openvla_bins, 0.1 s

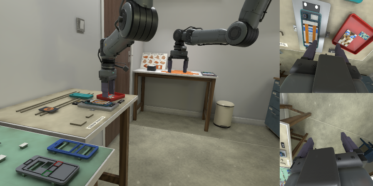R 234 -140 1042, -4 97 24, 97 -2 26, 94. L -161 1 854, -4 97 23, 27 -22 94, 63. Base. Camera 268, 4 -97 -24

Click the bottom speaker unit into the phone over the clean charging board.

128 128 128 128 128 128 255 140 128 135 128 128 128 172 128 128 128
